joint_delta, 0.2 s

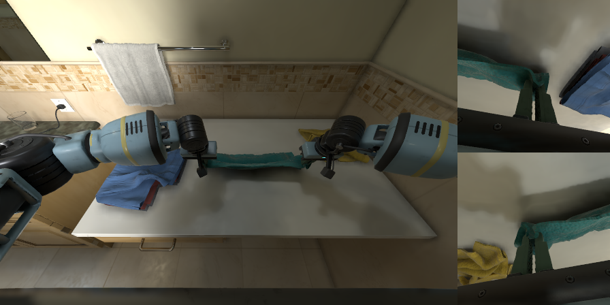R joints 116 55 -103 105 -110 65 55, 566 -293 894, 36 1 -93, -1 100 1, 6. L joints 107 27 -91 97 61 -80 -106, 572 96 893, 37 1 -93, -1 100 0, 6. Torso joints 422. Base. Head 0 46. Camera 186 0 1332, 70 0 -72, 0 -100 0

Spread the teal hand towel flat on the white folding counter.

R535495507489499499494501 L530497513489491496489501 T497 B500500500
